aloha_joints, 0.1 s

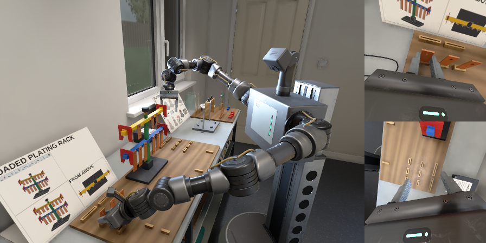R joints 130 44 -125 86 -68 44 50, 561 -338 250, 4 38 -92, 100 -8 1, 76. L joints 83 27 -106 42 -16 16 91, 854 278 54, 71 -41 -57, -50 -87 0, 25. Torso joints 623. Base. Camera 671 915 654, -14 -92 -36, -99 15 1
[1.454, 0.466, -1.851, 0.734, -0.281, 0.276, 1.594, 0.23, 2.276, 0.771, -2.185, 1.504, -1.183, 0.769, 0.872, 0.69, 0.623, 0.000, 0.000, 0.000]

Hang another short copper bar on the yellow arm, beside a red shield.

[1.454, 0.465, -1.851, 0.733, -0.281, 0.276, 1.594, 0.00, 2.275, 0.771, -2.185, 1.503, -1.183, 0.770, 0.872, 0.69, 0.623, 0.000, 0.000, 0.000]
